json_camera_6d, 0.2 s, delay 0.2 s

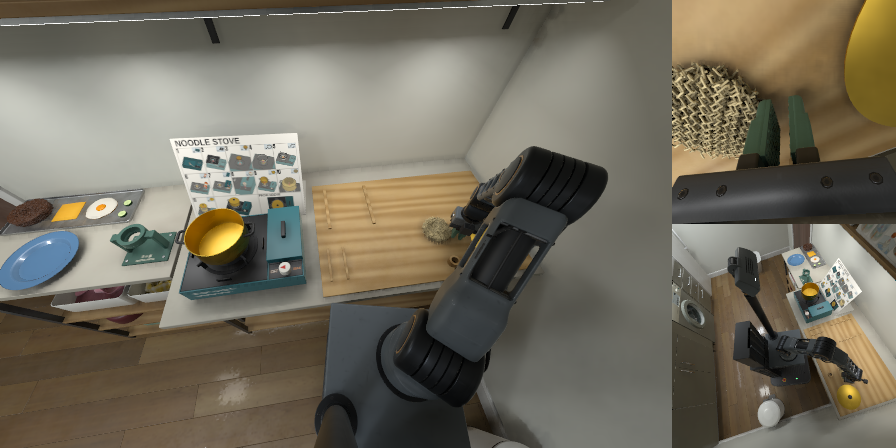R 433 33 798, 0 57 82, 93 31 -22, 12. Base. Camera 715, 0 -57 -82
{"arm": {"position": [0.433, 0.033, 0.798], "rotation": [0.379, -0.760, 0.528, 0.925, 0.311, -0.217], "gripper": 0.012}, "base": [0.000, 0.000, 0.000]}

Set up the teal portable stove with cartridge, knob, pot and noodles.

{"arm": {"position": [0.376, 0.014, 0.813], "rotation": [0.380, -0.761, 0.526, 0.918, 0.378, -0.116], "gripper": 0.022}, "base": [0.000, 0.000, 0.000]}
